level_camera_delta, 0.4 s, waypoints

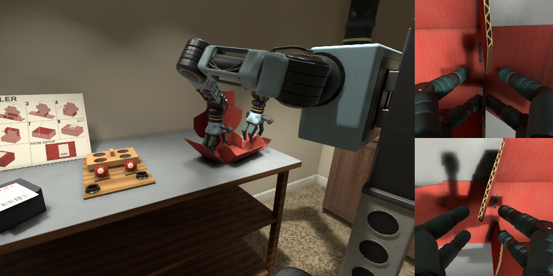R 226 320 1019, -9 99 9, -72 0 -69, 34, tips 18 -25 131, 19 25 131, -19 26 131, -19 -26 131. L 39 341 884, -1 100 0, -74 -1 -67, 32, tips 19 24 131, 19 -24 131, -19 -7 126, -19 7 126. Base. Camera 385, 1 30 95, 100 -2 0

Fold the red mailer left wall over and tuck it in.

R500503500500500500491t500508500i500492500m500498498r500501500 L500502499500500500501t500500501i500500500m500511495r500489495 B500500500
